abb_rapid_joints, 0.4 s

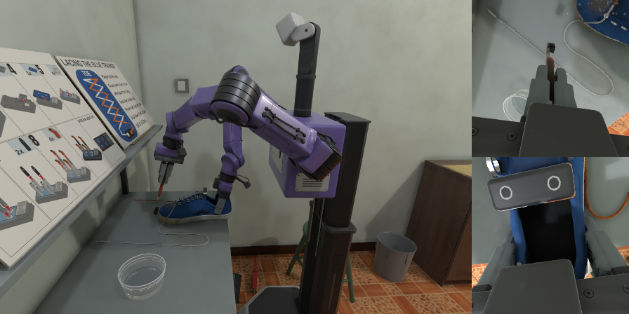R joints 137 -7 38 131 -94 -33 136, 350 -45 44, 29 2 -96, 7 -100 0, 72. L joints 128 20 55 98 -51 -77 19, 537 68 214, 28 6 -96, -90 -33 -28, 9. Torso joints 739. Base. Camera 321 885 567, -4 -95 -31, -100 4 2
T_ROB_R: MoveAbsJ [137.3,-7.4,38.0,130.9,-94.3,-32.6,135.6], vmax, fine, tool0;
T_ROB_R: g_MoveTo 72.5;
T_ROB_L: MoveAbsJ [128.3,19.8,55.2,98.0,-50.7,-76.6,18.6], vmax, fine, tool0;
T_ROB_L: g_MoveTo 8.8;
Set_torso [739.1];
Set_base [0.0,0.0,0.0];

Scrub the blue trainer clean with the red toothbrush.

T_ROB_R: MoveAbsJ [136.0,-7.7,37.4,130.1,-94.9,-32.0,134.2], vmax, fine, tool0;
T_ROB_R: g_MoveTo 62.8;
T_ROB_L: MoveAbsJ [112.0,0.3,62.7,71.2,-51.0,-82.1,-11.0], vmax, fine, tool0;
T_ROB_L: g_MoveTo 0.0;
